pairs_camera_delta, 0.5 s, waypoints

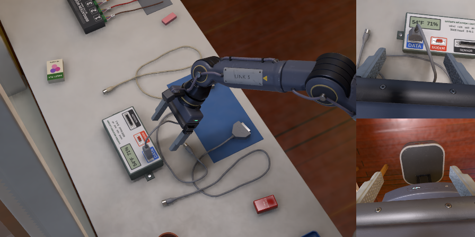R 604 -211 1436, 7 51 86, 89 -42 18, 110. L -34 34 1574, -49 67 56, -46 -74 49, 96. Camera 1482, -7 -51 -86

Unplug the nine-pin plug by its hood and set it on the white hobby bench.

R: position x=+0 y=+0 z=+0 rotation rx=+0.0 ry=-0.1 rz=+0.0 | L: position x=-3 y=+3 z=+3 rotation rx=+0.0 ry=-0.2 rz=+0.0
